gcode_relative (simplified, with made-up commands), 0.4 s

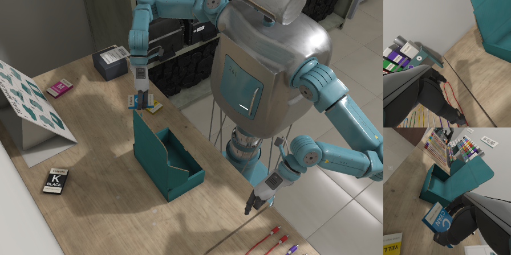R 433 -202 138, 10 -5 -99, 50 87 1, 55, tips 15 12 124, 21 82 125, 4 81 125. L 390 381 174, 0 0 -100, -100 0 0, 62, tips 15 6 125, 15 -99 125, 6 -44 74. Base. Camera 919 648 1169, -42 -48 -77, -79 61 5

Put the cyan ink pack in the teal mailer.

T1 G91 G1 X-12.7 Y79.8 Z-0.2 A0.2 B0.0 C-20.0 S40.0
T2 G91 G1 X0.0 Y0.0 Z0.0 A0.0 B0.0 C0.0 S61.6
